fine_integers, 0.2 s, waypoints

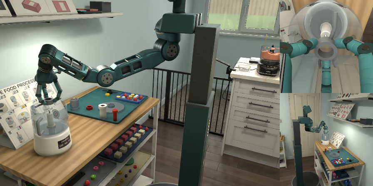R 530 368 256, 0 0 -100, -86 51 0, 36, tips 0 -27 151, 22 13 151, -24 14 151. Base. Camera -258 1192 699, 35 -87 -35, -93 -38 2
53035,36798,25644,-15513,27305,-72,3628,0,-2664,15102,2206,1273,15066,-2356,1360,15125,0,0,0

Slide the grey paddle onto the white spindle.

53133,36778,25031,-15514,27309,-73,2132,0,309,13514,-1275,-715,12680,1243,-939,12524,-1,0,-1
